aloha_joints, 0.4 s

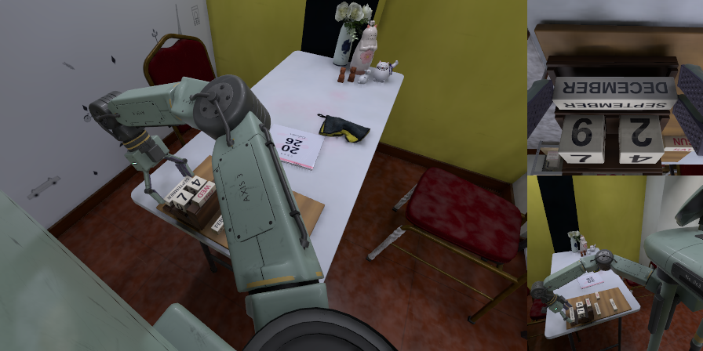R joints -42 106 -119 66 -60 98 5, 450 494 771, 4 -45 -89, 100 8 0, 99. Torso joints 593. Base. Head 33 49. Camera 221 43 1320, 55 36 -75, 55 -84 0
[-0.735, 1.843, -2.086, 1.152, -1.051, 1.708, 0.079, 0.82, 0.593, 0.000, 0.000, 0.000, 0.577, 0.852]

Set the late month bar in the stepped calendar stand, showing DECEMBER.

[-0.722, 1.843, -2.085, 1.182, -1.058, 1.683, 0.095, 0.76, 0.593, 0.000, 0.000, 0.000, 0.579, 0.851]
